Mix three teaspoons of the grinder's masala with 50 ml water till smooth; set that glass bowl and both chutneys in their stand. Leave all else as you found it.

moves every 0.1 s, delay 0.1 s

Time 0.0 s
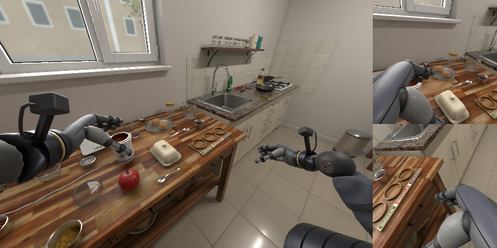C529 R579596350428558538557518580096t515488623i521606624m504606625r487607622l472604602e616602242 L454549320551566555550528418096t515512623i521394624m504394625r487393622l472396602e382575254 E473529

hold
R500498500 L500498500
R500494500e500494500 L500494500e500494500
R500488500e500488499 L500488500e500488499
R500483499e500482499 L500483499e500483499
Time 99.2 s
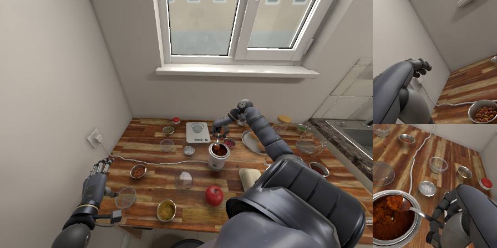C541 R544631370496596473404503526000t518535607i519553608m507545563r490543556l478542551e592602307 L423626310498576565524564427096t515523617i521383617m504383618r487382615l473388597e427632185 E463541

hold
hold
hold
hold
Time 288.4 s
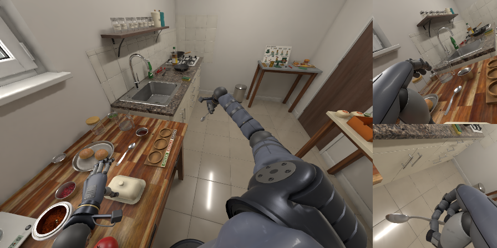C541 R540626424510599502482500598000t518538606i519551608m507544564r490543557l479541552e574594329 L423626310498576565524564427096t515523617i521383617m504383618r487382615l473388597e427632185 E463541

hold
hold
hold
hold
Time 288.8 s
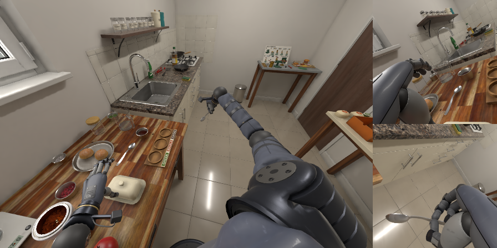C541 R540626424510599502482500598000t518538606i519551608m507544564r490543557l479541552e574594329 L423626310498576565524564427096t515523617i521383617m504383618r487382615l473388597e427632185 E463541

hold
hold
hold
hold
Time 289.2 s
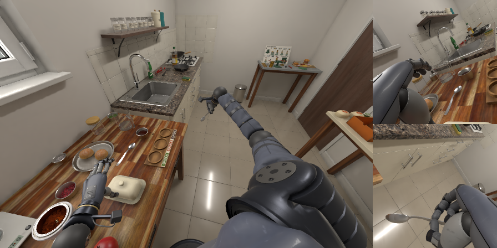C541 R540626424510599502482500598000t518538606i519551608m507544564r490543557l479541552e574594329 L423626310498576565524564427096t515523617i521383617m504383618r487382615l473388597e427632185 E463541

hold
hold
hold
hold
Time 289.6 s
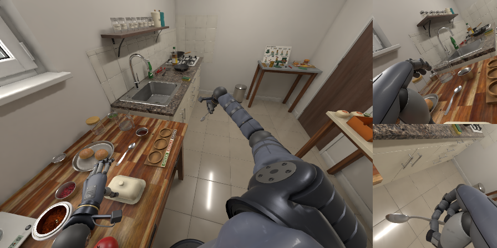C541 R540626424510599502482500598000t518538606i519551608m507544564r490543557l479541552e574594329 L423626310498576565524564427096t515523617i521383617m504383618r487382615l473388597e427632185 E463541

hold
hold
hold
hold
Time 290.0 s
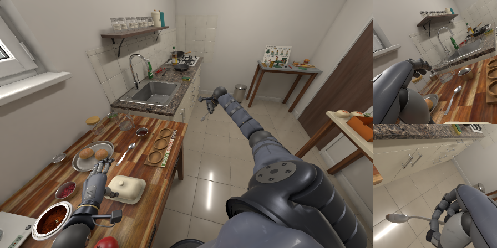C541 R540626424510599502482500598000t518538606i519551608m507544564r490543557l479541552e574594329 L423626310498576565524564427096t515523617i521383617m504383618r487382615l473388597e427632185 E463541

hold
hold
hold
hold
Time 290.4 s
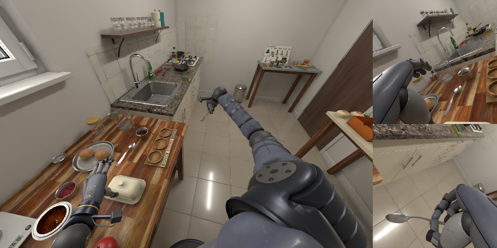C541 R540626424510599502482500598000t518538606i519551608m507544564r490543557l479541552e574594329 L423626310498576565524564427096t515523617i521383617m504383618r487382615l473388597e427632185 E463541

hold
hold
hold
hold
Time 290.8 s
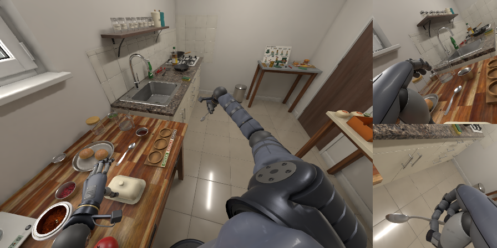C541 R540626424510599502482500598000t518538606i519551608m507544564r490543557l479541552e574594329 L423626310498576565524564427096t515523617i521383617m504383618r487382615l473388597e427632185 E463541

hold
hold
hold
hold
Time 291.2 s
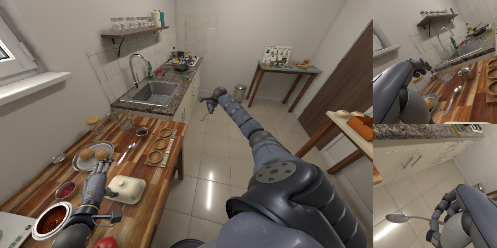C541 R540626424510599502482500598000t518538606i519551608m507544564r490543557l479541552e574594329 L423626310498576565524564427096t515523617i521383617m504383618r487382615l473388597e427632185 E463541

hold
hold
hold
hold
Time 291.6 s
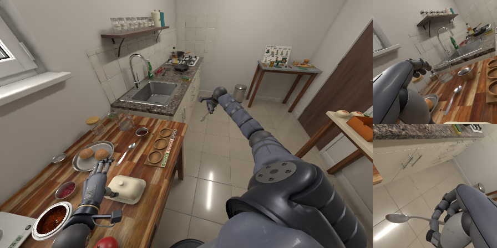C541 R540626424510599502482500598000t518538606i519551608m507544564r490543557l479541552e574594329 L423626310498576565524564427096t515523617i521383617m504383618r487382615l473388597e427632185 E463541

hold
hold
hold
hold
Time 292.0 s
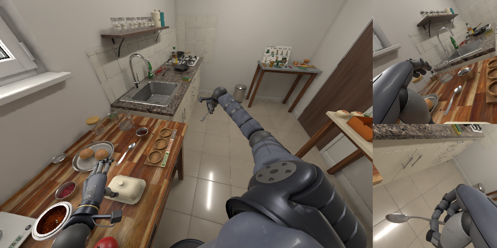C541 R540626424510599502482500598000t518538606i519551608m507544564r490543557l479541552e574594329 L423626310498576565524564427096t515523617i521383617m504383618r487382615l473388597e427632185 E463541

hold
hold
hold
hold
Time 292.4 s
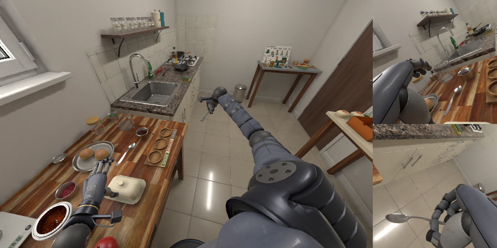C541 R540626424510599502482500598000t518538606i519551608m507544564r490543557l479541552e574594329 L423626310498576565524564427096t515523617i521383617m504383618r487382615l473388597e427632185 E463541

hold
hold
hold
hold
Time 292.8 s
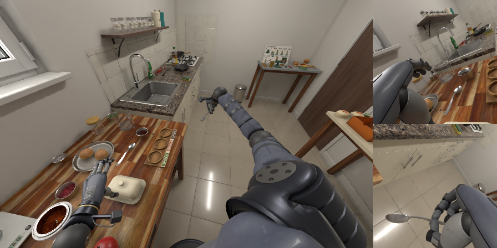C541 R540626424510599502482500598000t518538606i519551608m507544564r490543557l479541552e574594329 L423626310498576565524564427096t515523617i521383617m504383618r487382615l473388597e427632185 E463541

hold
hold
hold
hold
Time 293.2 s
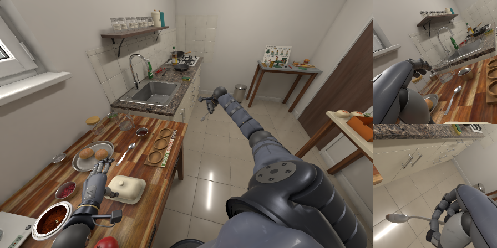C541 R540626424510599502482500598000t518538606i519551608m507544564r490543557l479541552e574594329 L423626310498576565524564427096t515523617i521383617m504383618r487382615l473388597e427632185 E463541

R489500504500498501500
R477500508501495503500
R464499513501492505500
R456499515501490507500
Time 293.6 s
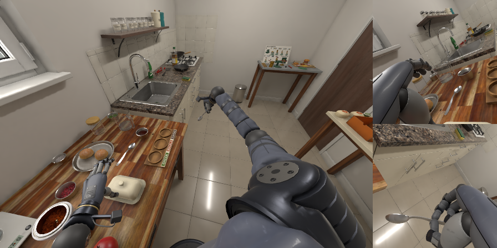C541 R535626426508600502479499598000t518538606i519551608m507544564r490543557l479541552e570594331 L423626310498576565524564427096t515523617i521383617m504383618r487382615l473388597e427632186 E463541

R453499512502489507500
R455500505502489507500t501506497i501496498m500501499
R459500495502489507500t500505497i500497498l500500499
R462500486502489508500
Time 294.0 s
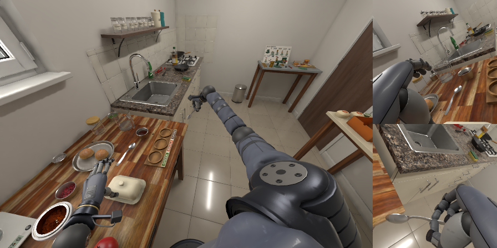C541 R513626431496600505462494592000t519538606i519551608m507545563r490543557l479541552e558594335 L423626310498576565524564427096t515523617i521383617m504383618r487382615l473388597e428632185 E463541

R464500475502489508500
R466499466502488508500i501497498
R468500459502488508500t501505497i501496498
R470500456501488508500t501506497i501495498
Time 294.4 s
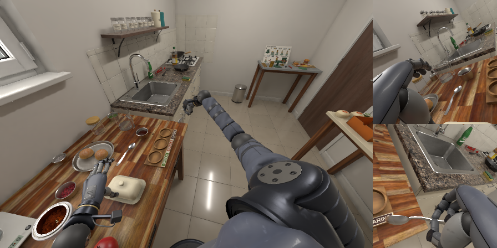C541 R497626419484599506448486584000t518538606i519551608m507545563r490543556l478541551e558600331 L423626310498576565524564427096t515523617i521383617m504383618r487382615l473388597e427632185 E463541

R471501455501488508500t501507496i501494497
R471500456501489508500t501508495
R471500456501489508500t501509495i501493496
R470500455501488508500t501510494i501492495
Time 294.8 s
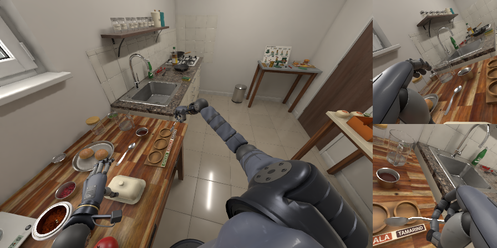C541 R485626402473596505437479575000t518538606i520551608m507545563r490543556l478541551e562608323 L423626310498576565524564427096t515523617i521383617m504383618r487382615l473388597e427632185 E463541

R470501455501488508500
R471501456501488508500t501509495i501493495
R471501456501488508500t501510495i500492495
R471501456501488508500t501507497i500494497r500501499
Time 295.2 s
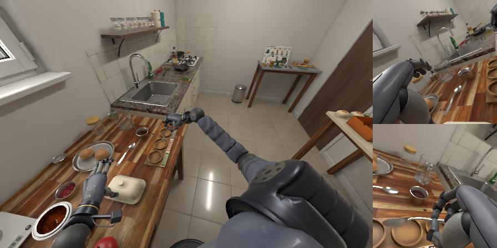C541 R472626383462592501428469563000t518539606i521551608m507545563r490543556l478541551e563614316 L423626310498576565524564427096t515523617i521383617m504383618r487382615l473388597e427632185 E463541

R472502456501489507500t501505497i498496497
R475504455501490507500t501505497
R479506454501490506500r500500501
R483508453501491506500i500496498l500500501
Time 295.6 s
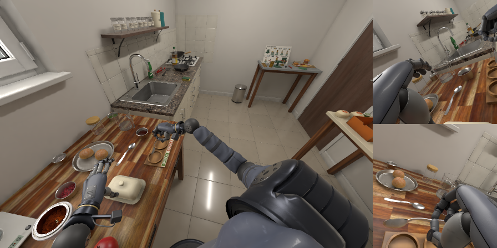C541 R460627363452588496423460549000t518538606i520551608m507545563r490543556l478542551e562620310 L423626310498576565524564427096t515523617i521383617m504383618r487382615l473388597e427632185 E463541

R487511452501492506500t502506497i501495497
R490514451501493505500t502505498i501496498
R493516450501494504500
R495518449500494503500
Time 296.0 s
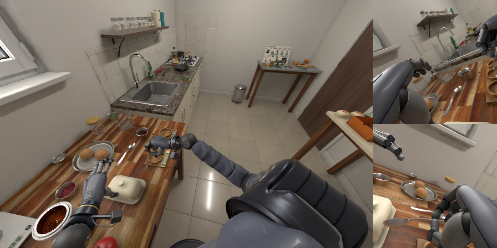C541 R453632339445583491421452538000t518538606i519551608m507545563r490543557l478542552e564625300 L423626310498576565524564427096t515523617i521383617m504383618r487382615l473388597e427632185 E463541

R497518449500494503500t501505497
R497518450501494504500e509507469
R497518450501494504500
R496518450500495504500
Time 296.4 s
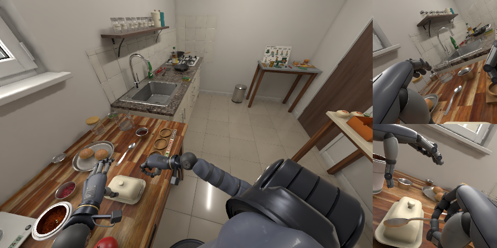C541 R451639320442581488420448532000t518539606i520551608m507545563r490543557l478542552e569628287 L423626310498576565524564427096t515523617i521383617m504383618r487382615l473388597e427632185 E463541

R497518453500495503500
R497518458500495503500
R498520469500496502500
R499522481500497502500
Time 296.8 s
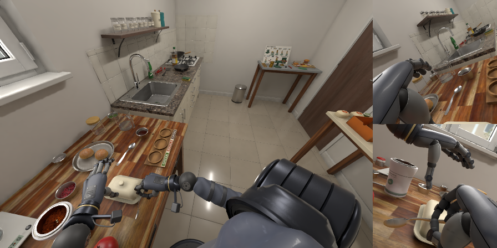C541 R450647298439578483421444525000t518539606i520551608m507545563r490543557l478542552e572629277 L423626310498576565524564427096t515523617i521383617m504383618r487382615l473388597e427632186 E463541

R500522493
R501521502
R501518505
R501515506
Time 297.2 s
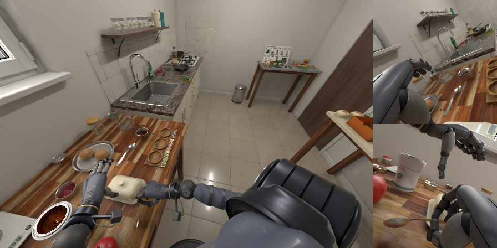C541 R450657295438577482422443523000t518539606i520551608m507545563r490543557l478542552e574628279 L423626310498576565524564427096t515523617i521383617m504383618r487382615l473388597e427632185 E463541

R501513505
R501512504
R501511504e500498508
R501510505e499498507
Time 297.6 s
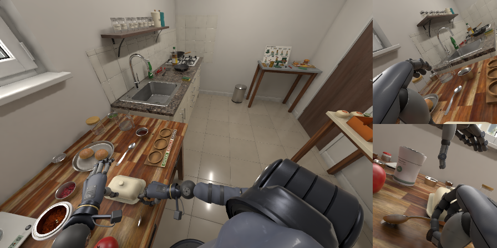C541 R450662297439577482422443523000t518539606i520551608m507545563r490543557l478542552e575626286 L423626310498576565524564427096t515523617i521383617m504383618r487382615l473388597e427632185 E463541

R501508504e499498507
R501506503e500498505
hold
R500501500
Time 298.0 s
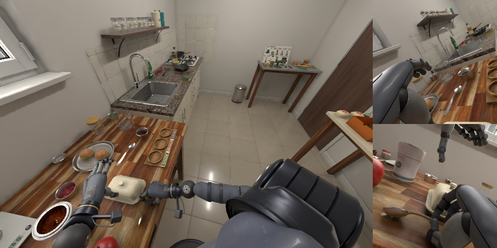C541 R450666299438577482422443523000t519539606i520551608m507545563r490543557l478542552e575625288 L423626310498576565524564427096t515523617i521383617m504383618r487382615l473388597e427632185 E463541

hold
hold
Rt501504498m500500501
Rt500502499i500498499m500500501
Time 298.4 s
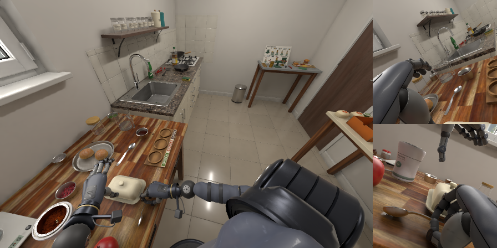C541 R450666299438577482422443523000t519539606i520551609m507545563r490543557l478542552e574625288 L423626310498576565524564427096t515523617i521383617m504383618r487382615l473388597e427632185 E463541

Rt500499500i500501500m500500499
Rt500498500i500502500m500500499
Rt500497500i500503500
Rt500496500i500504500
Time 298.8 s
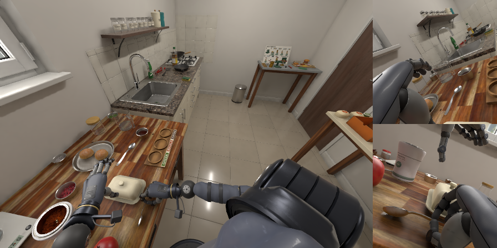C541 R450666299439577482422443523000t519537606i519553609m507545563r490543557l478542552e574625288 L423626310498576565524564427096t515523617i521383617m504383618r487382615l473388597e427632185 E463541

Rt499491500i498512500m500499504r500498503l500500501
Rt499492501i498511499m500498507r500499503l501498505
Rt499495500m500499508r500497504l501499503
Rm500500506r500497504l501497504
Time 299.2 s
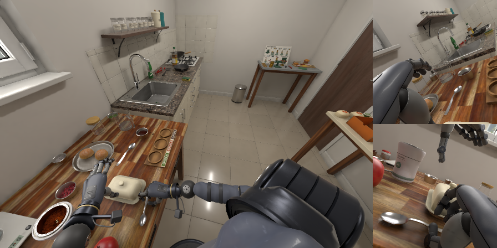C541 R450665299438577482422442523007t518531606i518563608m507544566r490542559l478541553e574625288 L423626310498576565524564427096t515523617i521383617m504383618r487382615l473388597e427632185 E463541

Rt499496501m500500505r500498504l501498503
hold
Rt498495501r500500502
Rt498495501r500500502l500501501
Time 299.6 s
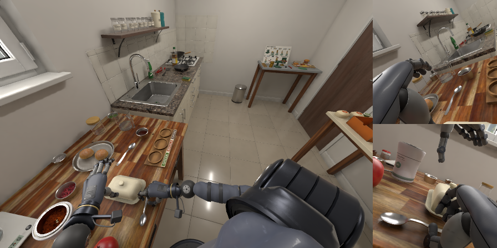C541 R450665299438577482422443523009t518531606i517565608m507543574r490539564l479538558e574625289 L423626310498576565524564427096t515523617i521383617m504383618r487382615l473388597e428632185 E463541

hold
Rt498494502r500501501l500501501
Rr500501501
Rt498493502
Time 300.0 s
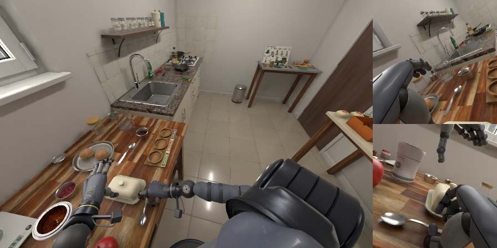C541 R450665299439577482422443524009t518530605i517565608m507543574r490539565l479539559e574625289 L423626310498576565524564427096t515523617i521383617m504383618r487382615l473388597e428632186 E463541

hold
R501502499501500500500t497493502
Rt497493501
hold
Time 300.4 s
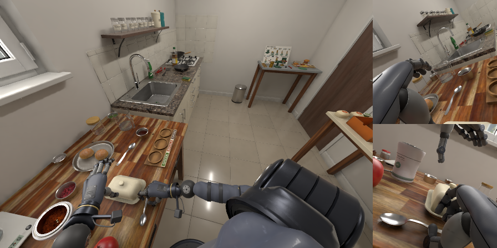C541 R450665299439577483422443523010t518529606i517565608m507543574r490540566l479539559e574625289 L423626310498576565524564427096t515523617i521383617m504383618r487382615l473388597e428632186 E463541

Rt497493501
Rt497493501
hold
Rt497493501
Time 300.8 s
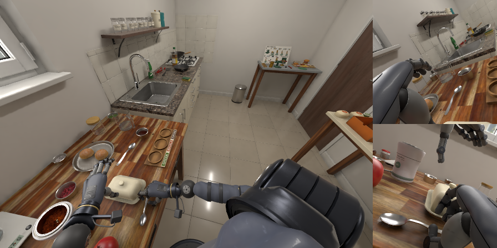C541 R450665299439577483421443523010t518529605i517565608m507543574r490540566l479539559e574625289 L423626310498576565524564427096t515523617i521383617m504383618r487382615l473388597e428632186 E463541

R501503499
Rt497493501
Rt497493500
hold
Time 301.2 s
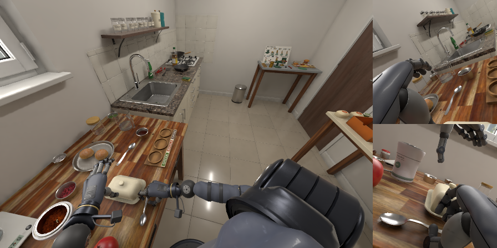C541 R450665299439577483421443524010t518529605i517565608m507543574r490540566l479539559e575625289 L423626310498576565524564427096t515523617i521383617m504383618r487382615l473388597e428632186 E463541

Rt497492501
Rt497491501
hold
Rt498492501
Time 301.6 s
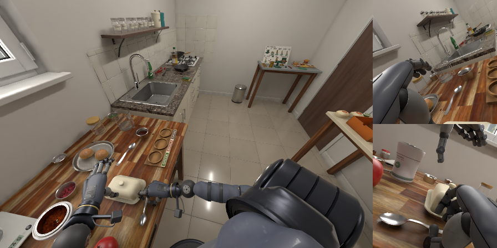C541 R450665299439577483421443523011t517528603i517565608m507543574r490540566l479539559e575625289 L423626310498576565524564427096t515523617i521383617m504383618r487382615l473388597e428632186 E463541

Rt498492502
Rt499492502
hold
Rt500492502
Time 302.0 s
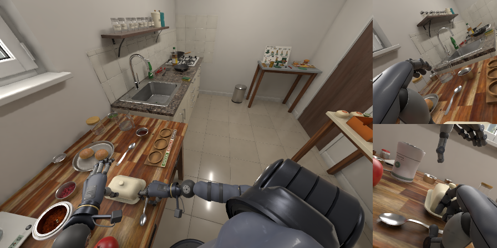C541 R450665299439577483421443523011t517528604i517565608m507543574r490540566l479539559e575625289 L423626310498576565524564427096t515523617i521383617m504383618r487382615l473388597e428632186 E463541

hold
Rt501492502
Rt501492501
hold
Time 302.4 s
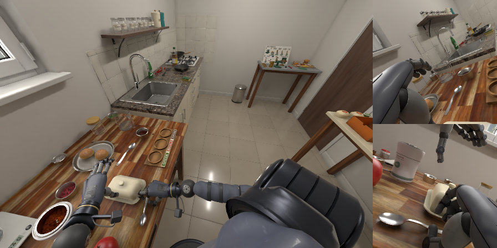C541 R450665300439577483421443523012t519528604i517565608m507543574r490540566l479539559e575625289 L423626310498576565524564427096t515523617i521383617m504383618r487382615l473388597e428632186 E463541

Rt501492501
hold
Rt501492501
hold
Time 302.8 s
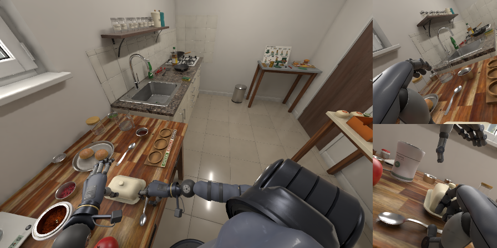C541 R450665300439577483421443523012t520527604i517565608m507543574r490540566l479539559e575625289 L423626310498576565524564427096t515523617i521383617m504383618r487382615l473388597e427632185 E463541

Rt502493501
hold
Rt501493501
hold
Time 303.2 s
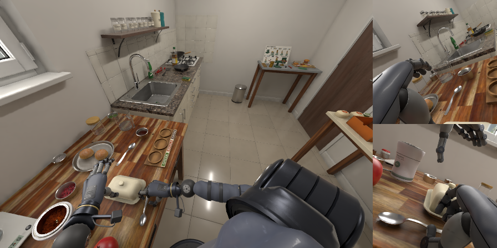C541 R450665300439577483421443523013t521526604i517565608m507543574r490540566l479539559e575625289 L423626310498576565524564427096t515523617i521383617m504383618r487382615l473388597e427632185 E463541

hold
hold
hold
hold
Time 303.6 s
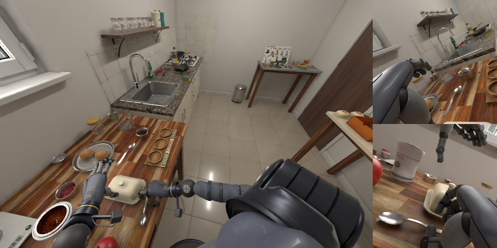C541 R450665300439577483421443523013t521526604i517565608m507543574r490540566l479539559e575625289 L423626310498576565524564427096t515523617i521383617m504383618r487382615l473388597e427632185 E463541

hold
hold
hold
hold
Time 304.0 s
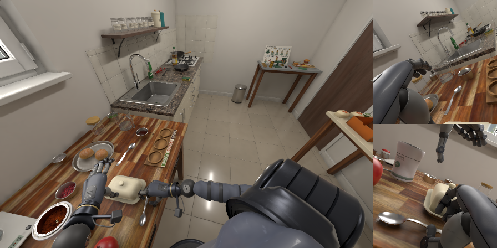C541 R450665300439577483421443523013t521526604i517565608m507543574r490540566l479539559e575625289 L423626310498576565524564427096t515523617i521383617m504383618r487382615l473388597e427632185 E463541

R503498496
R507492495
R511483496
R514476498t497504500
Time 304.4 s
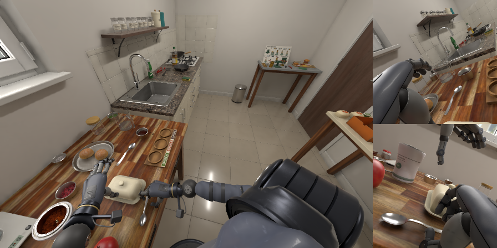C541 R453663298439577483421443523019t521520605i517565608m507543574r490540566l479539559e576625288 L423626310498576565524564427096t515523617i521383617m504383618r487382615l473388597e428632185 E463541

R517473503501498501500t497508499
R519473509502496501500
R522471517503494501500t498504500
R524469523504493502500t499502501e523470528
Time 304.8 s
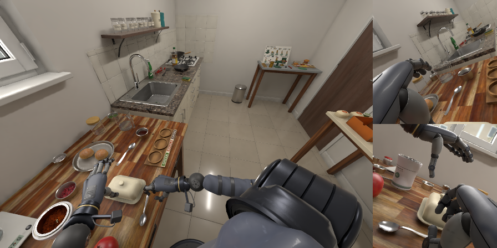C541 R460651301439577482421442519012t518527604i517565608m507543574r490540566l479539559e584619291 L423626310498576565524564427096t515523617i521383617m504383618r487382615l473388597e427632186 E463541

R526467525505492503500
R526467523504492502500t500500501
R526467523504492502500
R525468523504492502500
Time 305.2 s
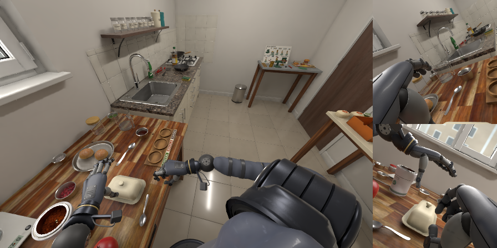C541 R472637311439577480421439506011t518528606i517565608m507543574r490540566l479539559e594607299 L423626310498576565524564427096t515523617i521383617m504383618r487382615l473388597e427632186 E463541

R520474519503494502500
R514482514502496502500
R507491507501498501500
R502497502
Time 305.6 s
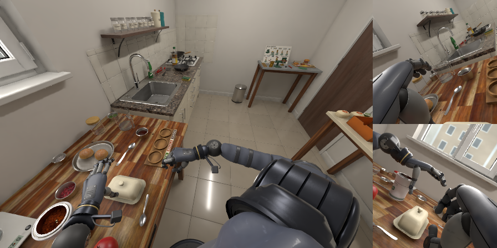C541 R479627319438576479423436496011t518528606i517565608m507543574r490540566l479539559e599601300 L423626310498576565524564427096t515523617i521383617m504383618r487382615l473388597e427632185 E463541

hold
hold
hold
hold
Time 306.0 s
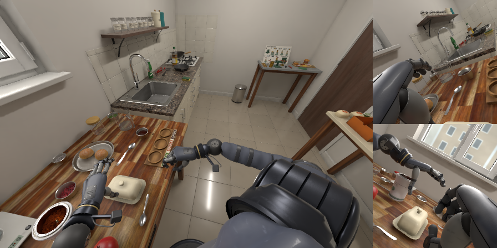C541 R480626319438576479423436496011t518528606i517565608m507543574r490540566l479539559e599601300 L423626310498576565524564427096t515523617i521383617m504383618r487382615l473388597e427632185 E463541

hold
Lt500498501i501502502m501501501r500505502
Lt500495503i502506504m501504503r500533504l500512507
Lt502492505i502510506m502508505r501568483l503546507
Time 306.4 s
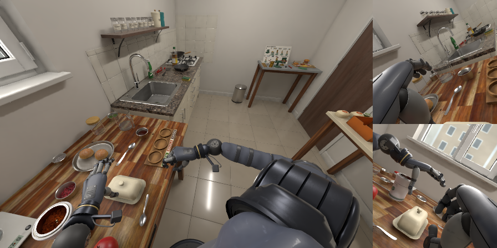C541 R480626319438576479423436496011t518528606i517565608m507543574r490540566l479539559e599601300 L423626310498576565524564427096t515522618i522384618m504383619r487385616l473389597e427632186 E463541

Lt501491505i502509505m502509506r502568458l506569483
Lt500493503i501506503m501507504r502541452l506557457
Lr502512470l503526456
Ll501504478
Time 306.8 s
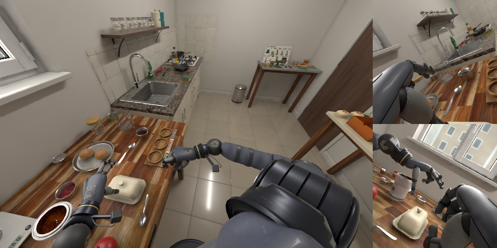C541 R480626319438576479423436496011t518528606i517565608m507543574r490540566l479539559e599601300 L423626310498576565524564427096t516513623i524394624m506393625r489459575l478461575e427632185 E463541

Lt499500500r501500497
Lr500500498l501500498 E502500
Lr500500498 E515501
Lr500500498 E540504
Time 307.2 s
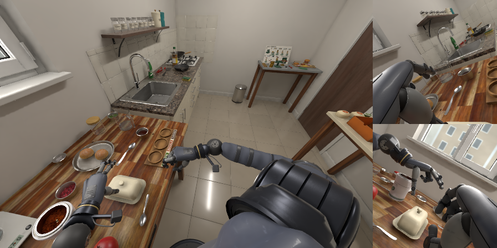C541 R480626319438576479423436497011t518528606i517565608m507543574r490540566l479539559e599601299 L423626311498576565524564427096t515512623i524394624m506393625r490459569l479462562e427632186 E464541

Lr500500498l500500499 E570507
Lr500500498 E601511
Ll500499499 E627513
E647516
